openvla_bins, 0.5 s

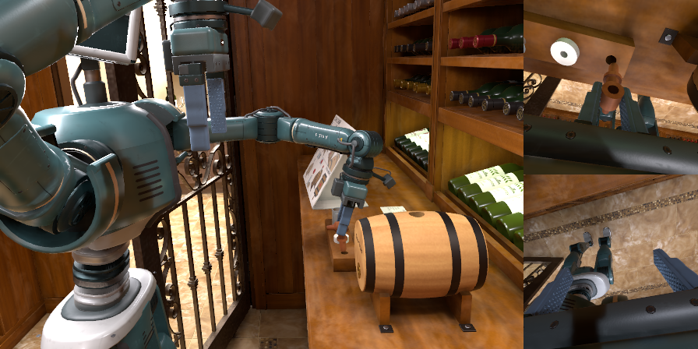R -65 -55 537, 6 96 26, -8 26 -96, 110. L 190 127 1015, -21 94 27, -7 26 -96, 25. Base. Camera 502, -6 -96 -26

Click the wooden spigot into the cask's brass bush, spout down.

128 128 128 128 128 128 255 98 130 106 123 145 64 0 128 128 128
